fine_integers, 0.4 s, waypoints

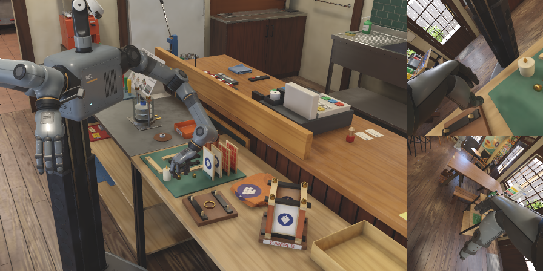R 417 -503 554, 0 0 -100, 64 -77 0, 96, tips 17 -13 122, 29 106 123, 6 107 125, -18 107 121. L 374 195 125, 0 0 -100, 59 80 0, 31, tips 16 -22 124, 26 -70 125, 6 -71 125, -13 -40 67. Base. Camera 1273 -1204 1149, -44 78 -45, 87 50 2
41663,-50292,55449,29525,10628,-35,9600,1686,-1269,12194,2906,10596,12350,560,10699,12461,-1797,10679,12108,37427,19475,12526,9801,29806,41,3134,1632,-2249,12387,2563,-7013,12472,560,-7054,12490,-1308,-3997,6665,0,0,0

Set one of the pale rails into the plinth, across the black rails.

41668,-50289,55443,29517,10623,-34,9600,1682,-1267,12195,2905,10594,12350,560,10697,12462,-1797,10676,12109,24431,26651,12413,9179,30158,-19,3151,1644,-2214,12388,2524,-6952,12469,560,-7060,12487,-1312,-3997,6676,1,0,-7
